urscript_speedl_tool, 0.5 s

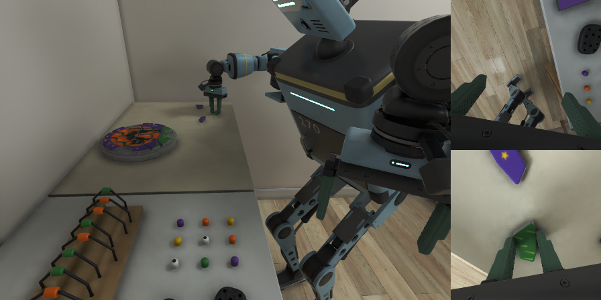R -45 418 1191, 0 100 0, -84 1 55, 31. L 194 238 237, 0 100 0, -88 0 47, 110. Base. Camera 439, 1 48 88, 100 -1 0

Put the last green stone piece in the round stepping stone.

speedl(in_tool([0.010, 0.000, -0.046, 0.00, 0.00, 0.06]), a=5) # right
rq_move(206) # right
speedl(in_tool([0.000, 0.000, 0.000, 0.00, 0.00, 0.00]), a=5) # left
rq_move(0) # left
set_base([0.000, 0.000, 0.000])
